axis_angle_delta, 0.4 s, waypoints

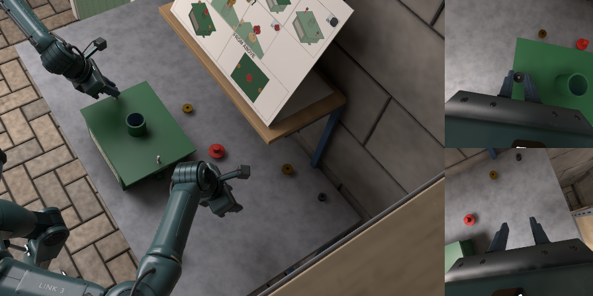R 592 -217 149, 50 -1 -87, -1 -100 0, 45. L 449 221 133, 53 3 -85, 7 -100 1, 21. Base. Camera 293 -636 1173, 28 46 -84, 90 -44 6

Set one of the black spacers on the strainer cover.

right position: 0.0 0.0 0.0
left position: 0.0 0.0 -1.1; gripper: 1.5
